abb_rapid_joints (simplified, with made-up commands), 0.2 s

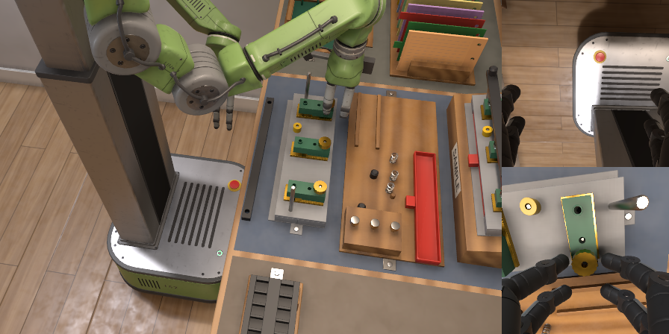R joints -28 -5 29 89 118 150 61, 417 -22 892, 0 0 -100, 9 100 0, 32, tips 18 -23 147, 18 24 146, -18 24 147, -18 -23 146. L joints -22 -34 -5 91 164 61 -85, 126 180 602, 0 0 -100, 0 -100 0, 126, tips 18 74 147, 18 -74 147, -18 -74 147, -18 74 147. Torso joints 777. Base. Camera 357 -750 1692, -10 55 -83, 99 17 -1
T_ROB_R: MoveAbsJ [-27.6,-5.2,29.0,89.4,118.4,149.7,61.2], v10, fine, tool0;
T_ROB_R: g_MoveTo 31.6;
T_ROB_R: Set_thumb [18.2,-23.5,146.6];
T_ROB_R: Set_index [18.4,24.1,146.4];
T_ROB_R: Set_middle [-18.4,23.7,146.8];
T_ROB_R: Set_ring [-18.4,-23.0,146.5];
T_ROB_L: MoveAbsJ [-21.5,-33.6,-4.9,90.7,163.5,61.1,-84.9], v10, fine, tool0;
T_ROB_L: g_MoveTo 126.1;
T_ROB_L: Set_thumb [18.4,74.0,146.6];
T_ROB_L: Set_index [18.4,-74.1,146.5];
T_ROB_L: Set_middle [-18.4,-74.1,146.5];
T_ROB_L: Set_ring [-18.4,74.1,146.5];
Set_torso [777.3];
Set_base [0.0,0.0,0.0];

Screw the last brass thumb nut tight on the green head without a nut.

T_ROB_R: MoveAbsJ [-28.6,-8.3,35.7,84.4,121.5,146.3,34.7], v150, fine, tool0;
T_ROB_R: g_MoveTo 23.1;
T_ROB_R: Set_thumb [18.2,-18.5,146.6];
T_ROB_R: Set_index [18.4,19.1,146.4];
T_ROB_R: Set_middle [-18.4,18.7,146.8];
T_ROB_R: Set_ring [-18.4,-18.0,146.5];
T_ROB_L: MoveAbsJ [-21.6,-33.3,-5.5,91.1,163.5,61.2,-84.9], v20, fine, tool0;
Set_base [-0.2,0.1,0.0];
